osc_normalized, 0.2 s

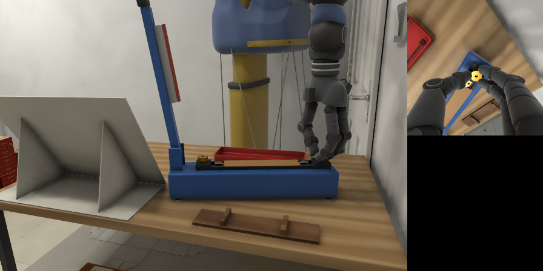R 495 -856 109, 0 0 -100, 87 -50 0, 12, tips 0 -19 176, 15 16 178, -15 16 178. Base. Camera 694 -1597 356, -57 78 -27, 81 58 -4

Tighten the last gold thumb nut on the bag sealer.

[0.004, 0.004, -0.001, 0.000, -0.003, -0.559, 1.00, 0.000, 0.000, 0.000, 0.000, 0.000, 0.000, 0.000, 0.000, 0.000, 0.000, 0.000, 0.000]
